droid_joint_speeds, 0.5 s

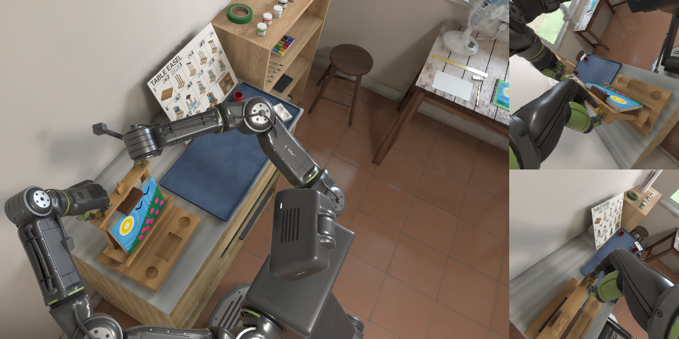R joints 126 7 -103 70 95 -105 132, 548 -50 361, 19 20 -96, 32 -94 -13, 7, tips 12 30 124, 16 60 126, 6 45 62, -10 43 56, -22 41 51. L joints 112 31 -86 59 133 -94 -77, 531 138 363, 18 -7 -98, 38 93 0, 7, tips 15 -30 124, 16 -61 125, 7 -45 65, -10 -43 58, -22 -41 53. Torso joints 421. Base. Camera 49 358 1276, 19 -51 -84, -87 -49 10

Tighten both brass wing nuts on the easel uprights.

[-0.07, 0.53, 0.21, 0.53, -0.22, 0.77, -1.55, 0.84, 0.004, -0.005, 0.000, -0.002, 0.013, -0.001, 0.000, -0.005, 0.013, 0.001, -0.004, 0.017, -0.001, -0.004, 0.010, 0.39, 0.28, -0.45, 0.74, -0.46, 0.84, 1.93, 0.85, 0.000, 0.004, 0.000, 0.000, -0.010, 0.000, -0.002, 0.002, 0.016, 0.000, 0.007, 0.014, 0.002, 0.004, 0.010, 0.001, 0.000, 0.000, 0.000]
